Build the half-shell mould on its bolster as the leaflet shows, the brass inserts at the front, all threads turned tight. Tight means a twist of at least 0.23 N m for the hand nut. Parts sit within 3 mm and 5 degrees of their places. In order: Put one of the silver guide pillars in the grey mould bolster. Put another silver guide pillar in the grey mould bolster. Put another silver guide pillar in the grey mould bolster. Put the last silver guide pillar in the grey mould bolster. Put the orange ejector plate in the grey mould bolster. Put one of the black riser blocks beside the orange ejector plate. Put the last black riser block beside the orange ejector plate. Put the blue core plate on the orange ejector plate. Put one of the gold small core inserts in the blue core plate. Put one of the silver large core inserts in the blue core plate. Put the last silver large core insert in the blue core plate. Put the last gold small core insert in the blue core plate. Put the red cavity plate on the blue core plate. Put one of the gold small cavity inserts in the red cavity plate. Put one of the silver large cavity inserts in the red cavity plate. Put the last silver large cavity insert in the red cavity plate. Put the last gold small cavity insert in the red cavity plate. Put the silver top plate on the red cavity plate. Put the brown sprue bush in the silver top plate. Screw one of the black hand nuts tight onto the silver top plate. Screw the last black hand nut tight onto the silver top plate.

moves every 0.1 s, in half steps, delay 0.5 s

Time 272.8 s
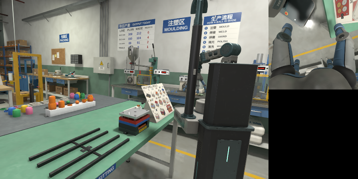C508 R634547589500600500511500599160t500406658i594500657m500593658r406500657e663465525

B521501530
hold
R505498497
hold
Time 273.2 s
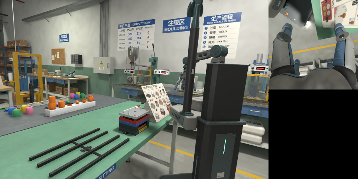C508 R613547610500600500493500600160t500406658i594500657m500593658r406500657e654465552

hold
hold
hold
hold
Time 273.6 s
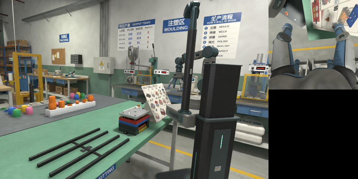C508 R606547614500600500487500599160t500406658i594500657m500593658r406500657e650465559

hold
hold
hold
hold
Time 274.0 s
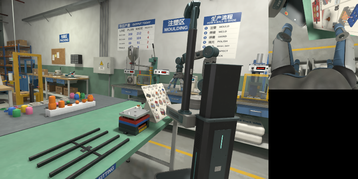C508 R607547614500600500488500599160t500406658i594500657m500593658r406500657e651465559

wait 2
R500488500t500510500i490500500m500491500r510500500
R500472500t500512500i488500500m500488500r512500500
R494448501t500510500i489500500m500489500r511500500
R485430504t500510499i489500499m500490499r510500499
R464422509t500510500i489500500m500489500r511500500
R443428513500498500500t500510500i489500500m500489500r511500500
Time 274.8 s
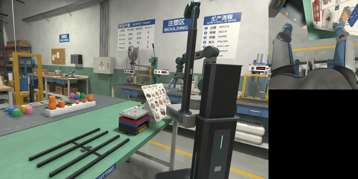C508 R607547614500600500488500599160t500407658i593500657m500593658r407500658e651465559

R420450518t500511500i488500500m500489500r512500500
R406472522500496500500t500511500i489500500m500489500r511500500
R393492524t500511500i489500500m500489500r511500500
R391502526500496500500t500511500i488500500m500489500r511500500
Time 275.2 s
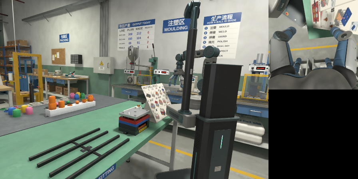C508 R605535615500600500488500599137t500422658i578500658m500579658r421500658e650465559

R389506525t500511500i488500500m500489500r512500500
R391506526500496500500t500511500i488500500m500488500r512500500
R391506526t500512500i488500500m500488500r512500500
R391508526t500512500i488500500m500488500r512500500
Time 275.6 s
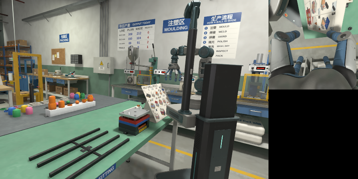C508 R589526619500600500486500599111t500436658i565500658m500566658r435500658e638466570

R391508524502496502500t500513500i487500500m500487500r512500500
R391506524t500512500i487500500m500487500r513500500
R392506516502496502500t500506500i494500500m500489500r507500500
R392508502500496500500t500504500i494500500m500494500r506500500e407532528
